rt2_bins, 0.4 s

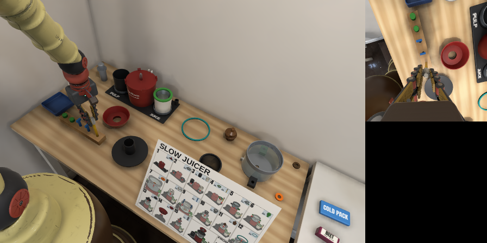R 447 131 153, -1 0 -100, 93 -37 0, 20. Base. Camera 8 -369 904, 61 17 -78, 37 -92 9

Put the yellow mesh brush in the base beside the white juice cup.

0 164 104 169 128 128 128 235 128 128 128
